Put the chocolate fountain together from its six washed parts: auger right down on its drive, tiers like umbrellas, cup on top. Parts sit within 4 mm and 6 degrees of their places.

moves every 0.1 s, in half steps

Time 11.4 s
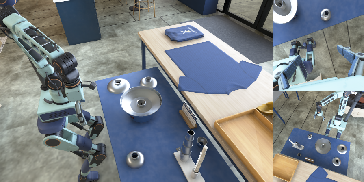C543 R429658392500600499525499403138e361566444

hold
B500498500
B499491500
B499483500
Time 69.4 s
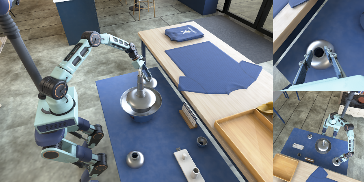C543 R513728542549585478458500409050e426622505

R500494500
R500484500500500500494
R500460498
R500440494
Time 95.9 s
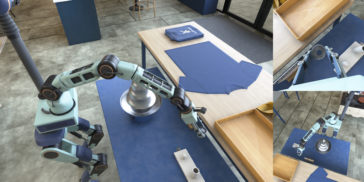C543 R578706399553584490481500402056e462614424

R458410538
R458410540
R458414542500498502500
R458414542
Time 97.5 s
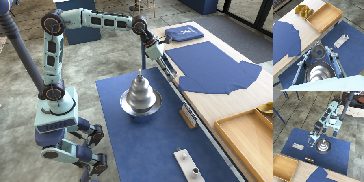C543 R535633437554584491483500401056e409569441

R426444549
R422450552
R418458552
R418470554
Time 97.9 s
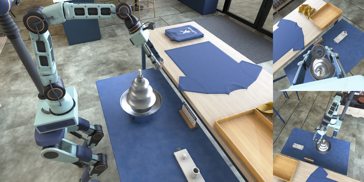C543 R517622448554584491484500401056e393565437

R418482552
R424496548
R438512537
R453524528500498502500
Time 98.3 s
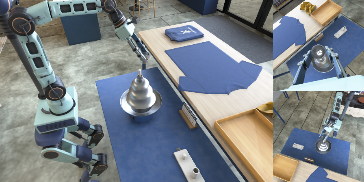C543 R501621458554584491483500401056e381564432

R471532517
R484530509
R494522504
R498512502
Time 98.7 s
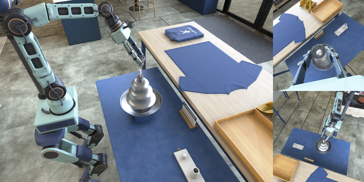C543 R497627460553584491484500401056e379564431

hold
hold
hold
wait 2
R500504500
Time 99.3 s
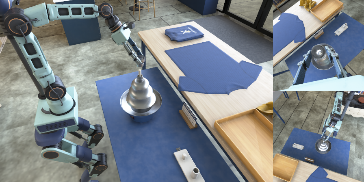C543 R497627460553584492484500401056e379564431

R500512500
R500522498
R500532498
R498538498502500500500
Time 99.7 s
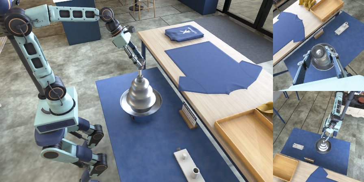C543 R497633460553584492484500401056e379564431

R498540500
R500538500
R500540500
R500536500
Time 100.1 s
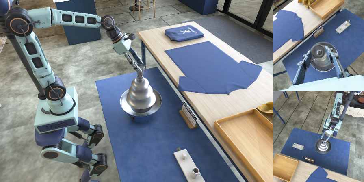C543 R497642460553584492484501401056e380564432

R500532500
R500526500
R500520500
R498512500
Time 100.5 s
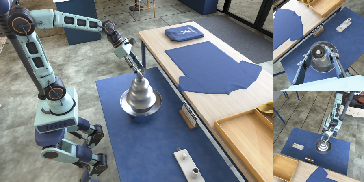C543 R497647460553584492484501401056e382564433

R498508500
hold
hold
hold
R500504500
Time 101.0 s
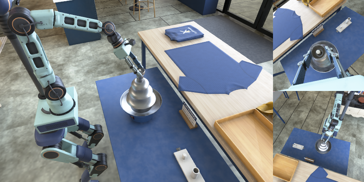C543 R497648460553584492484501401056e382564433

R500508500
R500508500
R500506500500500500529
R500506500
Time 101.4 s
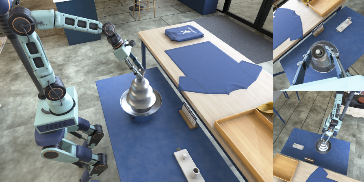C543 R497650460553584493484501401063e382564433

hold
hold
hold
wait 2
R496496500
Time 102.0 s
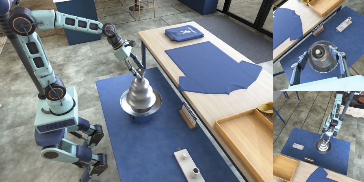C543 R497650460553584492484501401085e382564433

R492490500
R480476503
R466460506
R450446508
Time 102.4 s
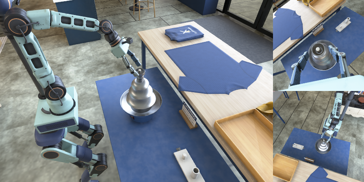C543 R492645461553584493484501401085e377564430

R440440511
R436442511
R438450511e458510466
R448464508
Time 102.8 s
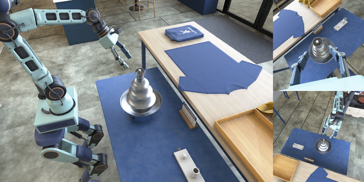C543 R479632463554584493484501401085e366566423

R462476506
R478486505
R488492505
hold
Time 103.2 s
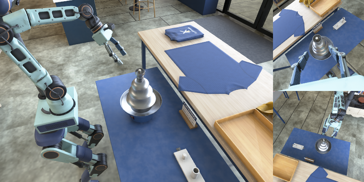C543 R473628464553584493484501401085e363567420

hold
R500500500
hold
hold
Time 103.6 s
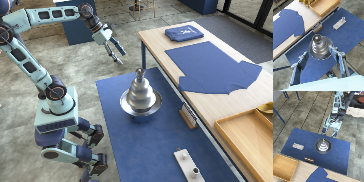C543 R473628464553584493484501401085e362567420

hold
hold
hold
hold
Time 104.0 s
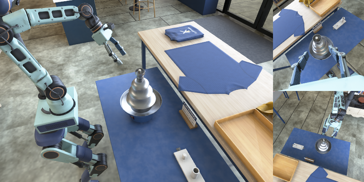C543 R473628464553584493484501401085e362567420

done
